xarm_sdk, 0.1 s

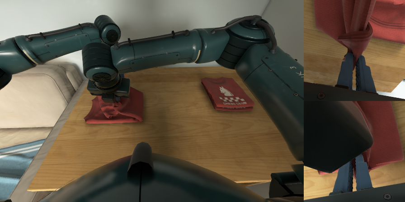R 418 111 136, 43 12 -90, -3 -99 -15, 7. L 555 108 135, 25 4 -97, 4 100 5, 7. Base. Head -4 47. Camera 109 -5 439, 68 -5 -73, -7 -100 0
right.set_servo_cartesian([417.7, 110.8, 136.0, -170.4, -24.6, -5.8])
right.set_gripper_position(55)
left.set_servo_cartesian([555.4, 108.0, 135.2, 177.1, 14.4, 177.0])
left.set_gripper_position(54)
base.move(0.0, 0.0, 0.0)
head.move(-3.9, 46.9)

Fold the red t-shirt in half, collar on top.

right.set_servo_cartesian([417.8, 125.4, 123.3, -169.1, -24.5, -6.4])
right.set_gripper_position(53)
left.set_servo_cartesian([555.5, 122.7, 123.5, 176.7, 13.6, 176.9])
left.set_gripper_position(45)
base.move(-0.1, 0.0, 0.0)
